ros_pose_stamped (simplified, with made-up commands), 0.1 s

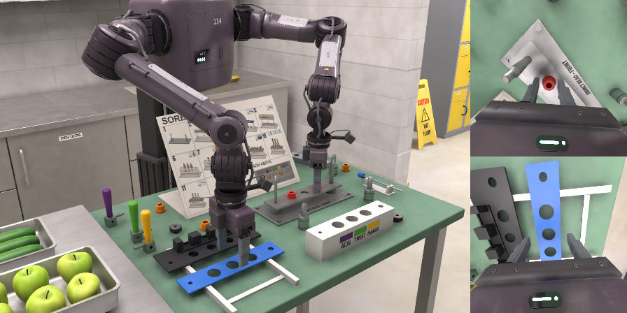R 503 -342 53, 0 0 -100, 97 -26 -1, 74. L 463 94 51, 0 0 -100, 50 -86 0, 36. Base. Camera 1066 -984 604, -61 71 -36, 77 64 -2
right_pose: {position: {x: 0.5030, y: -0.3418, z: 0.0530}, orientation: {x: -0.793, y: -0.609, z: 0.000, w: 0.003}}
right_gripper: {position: 0.0737}
left_pose: {position: {x: 0.4628, y: 0.0939, z: 0.0511}, orientation: {x: -0.965, y: -0.261, z: 0.001, w: 0.000}}
left_gripper: {position: 0.0362}
base: {forward: 0.0000, left: 0.0000, turn_left: 0.000}

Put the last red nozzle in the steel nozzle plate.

right_pose: {position: {x: 0.5028, y: -0.3419, z: 0.0534}, orientation: {x: -0.793, y: -0.609, z: 0.000, w: 0.003}}
left_pose: {position: {x: 0.4628, y: 0.0936, z: 0.0542}, orientation: {x: -0.965, y: -0.261, z: 0.001, w: 0.001}}
base: {forward: 0.0001, left: 0.0000, turn_left: 0.000}
